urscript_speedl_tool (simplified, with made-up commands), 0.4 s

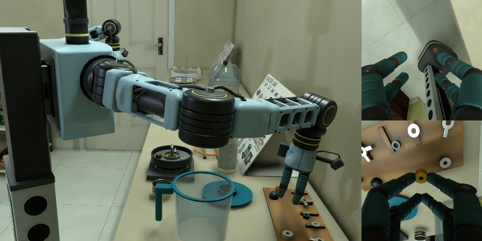R 275 429 768, -14 99 6, -37 0 -93, 13, tips 19 -15 130, 19 14 130, -19 5 130, -19 -6 130. L -270 306 1441, 0 100 0, 85 0 -53, 42, tips 18 29 131, 19 -29 131, -19 -29 131, -19 29 131. Base. Camera 521, 1 31 95, 100 -2 0

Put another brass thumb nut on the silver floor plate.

right: speedl(in_tool([-0.195, -0.105, 0.005, 0.07, 0.00, 0.46]), a=5)
right: rq_move(255)
right: set_thumb([0.000, 0.000, 0.000])
right: set_index([0.000, 0.000, 0.000])
right: set_middle([0.000, 0.000, 0.000])
right: set_ring([0.000, 0.000, 0.000])
left: speedl(in_tool([0.000, 0.000, 0.000, 0.00, 0.00, 0.00]), a=5)
left: rq_move(158)
left: set_thumb([0.000, 0.000, 0.000])
left: set_index([0.000, 0.000, 0.000])
left: set_middle([0.000, 0.000, 0.000])
left: set_ring([0.000, 0.000, 0.000])
set_base([0.000, 0.000, 0.000])
